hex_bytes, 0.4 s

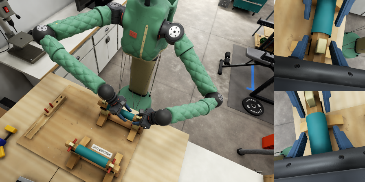R 23 849 390, 59 76 -27, -41 -1 -91, 62. L 82 850 365, -57 78 26, 41 0 91, 50. Base. Camera 1018, 8 83 56, 100 -10 0

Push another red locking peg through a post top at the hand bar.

81C7F274A8008008007008087F67868008008008C1800800800
